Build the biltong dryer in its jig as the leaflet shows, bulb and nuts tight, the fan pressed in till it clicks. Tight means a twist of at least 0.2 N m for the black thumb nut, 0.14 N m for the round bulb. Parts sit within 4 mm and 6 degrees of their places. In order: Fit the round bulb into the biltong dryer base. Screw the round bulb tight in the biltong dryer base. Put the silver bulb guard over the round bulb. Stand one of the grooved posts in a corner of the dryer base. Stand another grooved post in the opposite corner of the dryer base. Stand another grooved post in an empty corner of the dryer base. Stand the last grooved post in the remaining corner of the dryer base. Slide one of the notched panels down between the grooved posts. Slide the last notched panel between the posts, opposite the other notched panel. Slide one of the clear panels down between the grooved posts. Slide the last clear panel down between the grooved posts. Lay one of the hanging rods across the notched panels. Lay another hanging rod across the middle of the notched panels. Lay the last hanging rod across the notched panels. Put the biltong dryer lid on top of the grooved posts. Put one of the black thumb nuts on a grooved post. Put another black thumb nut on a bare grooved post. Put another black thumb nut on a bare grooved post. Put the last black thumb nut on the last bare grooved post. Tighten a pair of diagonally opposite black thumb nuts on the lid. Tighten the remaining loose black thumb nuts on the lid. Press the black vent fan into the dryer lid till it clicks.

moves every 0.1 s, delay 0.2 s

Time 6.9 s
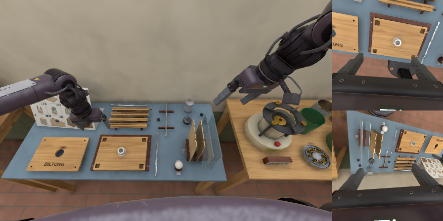C554 R551595330466594508409469473110e622542270 L416656340500600500600500506110e382558281 E496554

R544503527501504491500e492483508
R545500522502506492500e494486504
R539497516502506494500e496488501
R529495510502505495500e497490501
R515497504e497494502
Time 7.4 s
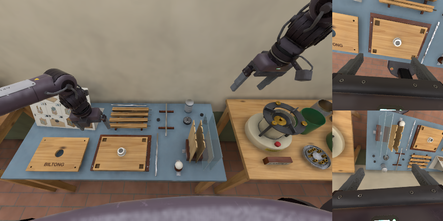C554 R574595347480598508404482478110e618530273 L416656340500600500600500506110e382557280 E496554

R504499500
R499499499
hold
hold
hold
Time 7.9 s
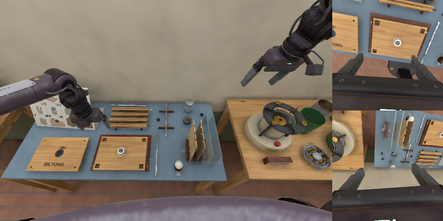C554 R580594349483598510403485481110e617529273 L416656340500600500600500506110e382557281 E496554

hold
R499500498
hold
R499499498
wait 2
R500501499 L500501499
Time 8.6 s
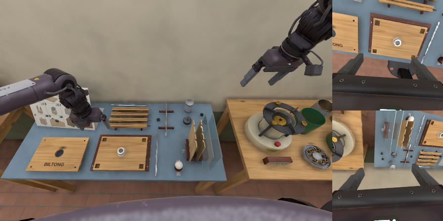C554 R579594349483598510403485481110e618529273 L415656340500600500600500506110e382557281 E496554

R500506499e498505503 L500506499e502507503
R500512498e498512503 L500512498e502513502
R499517498e498518503 L500517499e502519502
R499521499e498521503 L500521499e502522502
R500525499e499523503 L500526499e503525503
R500524499e499521503 L499525499e503523503
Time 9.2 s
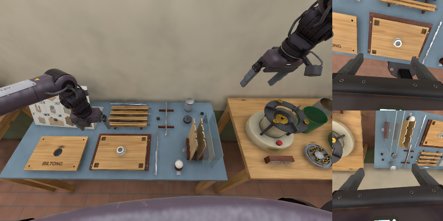C554 R579594349483598510403485481110e618530273 L416656340500600500600500506110e382559281 E496554

R500521498e499519503 L500521499e502521503
R500518498e498518503 L500518498e502520502
R499518498e498518503 L500518498e502520502
R499518499e498518503 L499518499e502519502
R500519499e498518503 L499519499e502520503
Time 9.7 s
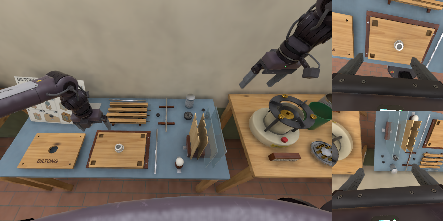C554 R579596349483598510403485481110e618531273 L416658340500600500600500506110e383560281 E496554

R500519499e498519503 L500520499e502521502
R500518499e498519503 L500518499e502521502
R500518498e498519503 L500518499e502520502
R499518498e498518503 L500518499e502520502
R499518498e498518503 L500518498e502520502
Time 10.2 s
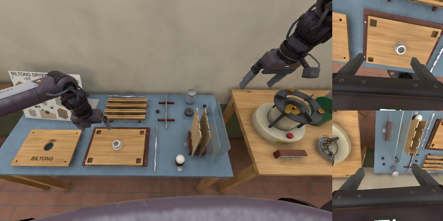C554 R579596349483598510403485481110e618530273 L416658340500600500600500506110e383558281 E496554

R500518499e498518503 L500518499e502519502
R500519499e498518503 L499519499e502520503
R500519499e498519503 L500519499e502520502
R499517499e498519503 L500518499e501520502
R500513498e498517503 L500513499e501519501
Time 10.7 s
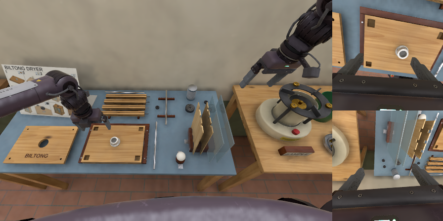C554 R579596349483598510403485481110e618530273 L415658340500600500600500506110e383558281 E496554

R500507498e498510502 L500508499e501512501
hold
R499500499
hold
hold
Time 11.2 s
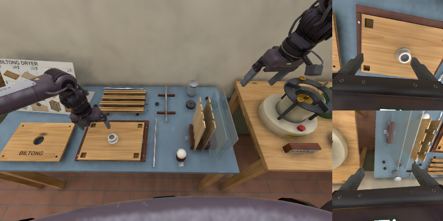C554 R579594349483598510403485481110e618529273 L416656340500600500600500506110e382558281 E496554

hold
L513500495500504500500
L528499491500509500500
L540499488500513500500
L547500487500515500500
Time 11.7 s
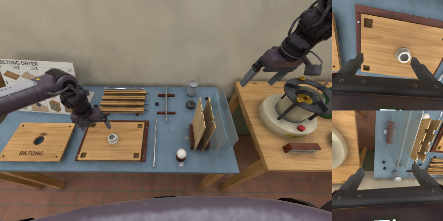C554 R579594349483598510403485481110e618529273 L420656339500600500600500501110e384558282 E496554

L549500487500516500500
L549499487500516500460e520501520
L549499487501516500500e523501521
L548499487500515500500e524502520
L548499486500515499500
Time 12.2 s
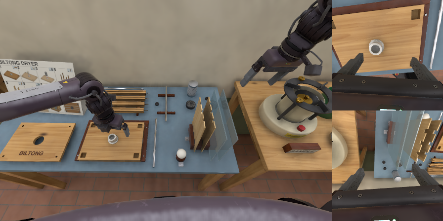C554 R579594349483598510403485481110e617529273 L445656332500600500596500473110e393559291 E496554

L548499486500516500500
L549499486500516500500
L549499487500516499500e539497521
L548499487500516499500e541491520
L548499487500515500500e543494517
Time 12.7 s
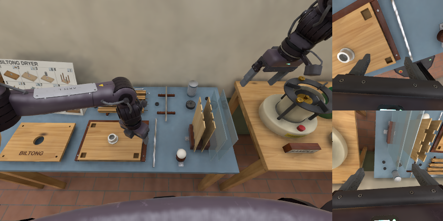C554 R579594349483598510403485481110e617529273 L472656325500600500584500445070e410561302 E496554

L548499486500515500500
L548498487500516500500
L548498487500516500500
L546499487500515499500
L540499488500513499500
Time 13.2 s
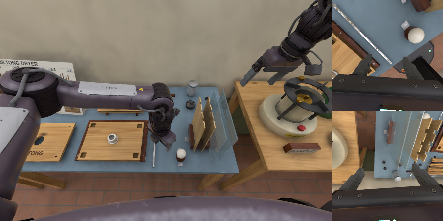C554 R579594349483598510403485481110e617529273 L499655318499600500564500423070e434560308 E496554

L532499490500511500500
L518499494501506500500
hold
L498499499500500499500
hold
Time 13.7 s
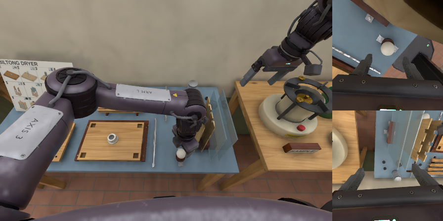C554 R579594349483598510403485481110e616529273 L515655313499600500548500412070e447561308 E496554

L499502499
L500513499e505504499
L500523499
L499527499
L498526499
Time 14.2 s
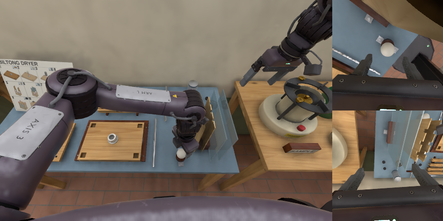C554 R579594349483598510403485481110e617529273 L516659313500600500548500412070e448563308 E496554

L498523500
L499520500
L500519498
L500516498
L499510499
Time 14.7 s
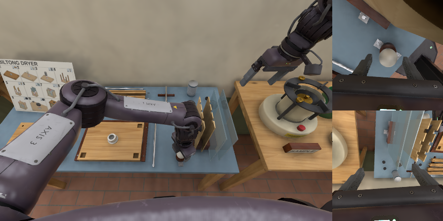C554 R579594349483598510403485481110e617529273 L515672314500600500548500412070e450570306 E496554

hold
hold
L499499499500500500495
hold
hold
hold
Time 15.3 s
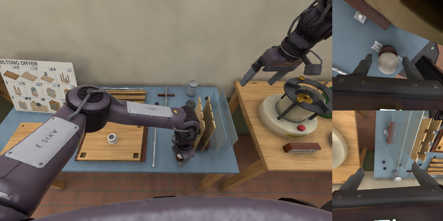C554 R579594349483598510403485481110e617529273 L515676314500600500548500412070e451571305 E496554

hold
L499499499500500499495
hold
L499499499500500500495
hold
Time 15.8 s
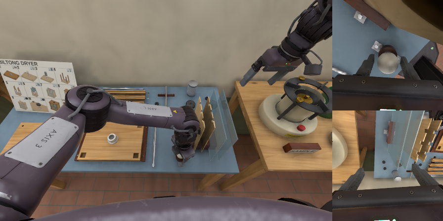C554 R579594349483598510403485481110e617529273 L515676314501600500548499412060e450571305 E496554

L500499499500500500495
hold
L499499499500500500495
hold
L499500499501500500495
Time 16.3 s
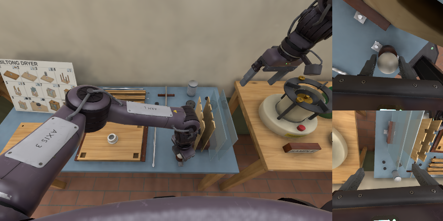C554 R579594349483598510403485481110e617529273 L515676314500600500548499412045e450571305 E496554

hold
L499500499500500500500
hold
L499500499500500500495
hold
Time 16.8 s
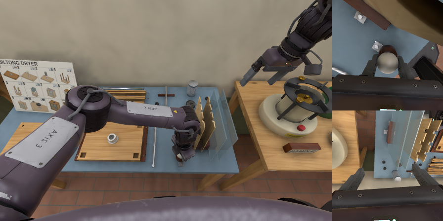C554 R579594349483598510403485481110e617529273 L515676314500600500548500412043e451571305 E496554

hold
L499488499
L499477499e497486504
L497472500e496482505
L493473500500498500500
L478481504500493500500
L463490508500487500500
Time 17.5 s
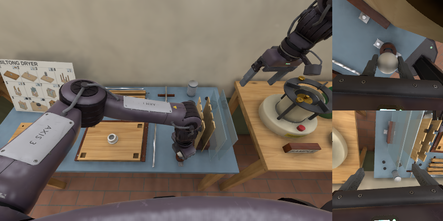C554 R579594349483598510403485481110e617529273 L515667314500600500548500412043e447565307 E496554

L453494511499484500500
L449495512499483500500
L448496511500482500500e454495493
L448496511500482500500e457493491
L448496512500482500500e459494488
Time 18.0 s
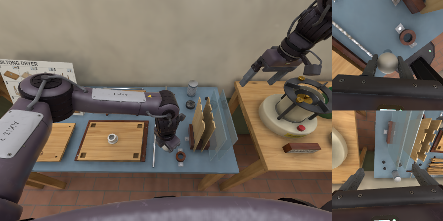C554 R579594349483598510403485481110e617529273 L496662319500600499567499426043e429564307 E496554

L448496511500482500500e460495485
L448496511500482500500e464494484
L448496512500482500500
L448495512500482500500
L448495511500482501500
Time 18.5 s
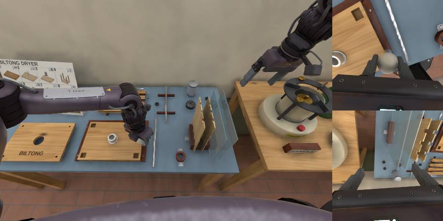C554 R579594349483598510403485481110e617529273 L465660327501600500590499457043e401559298 E496554

L448496511500482501500
L450496512500483500500
L455496510500485500500e484494486
L464497507500488500500
L480498504501493500500
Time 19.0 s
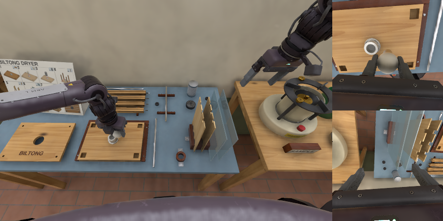C554 R579594349483598510403485481110e617529273 L437658334501600500599499489043e388557287 E496554

L494498501
L500499499500500501500
hold
L500500499
L500502499
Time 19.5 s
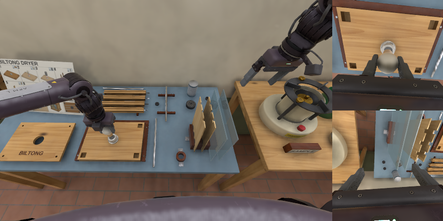C554 R579594349483598510403485481110e617529273 L430657336500600500600500497043e386556285 E496554

L501504499
L501507499
L500509498
L500509498
L500508499
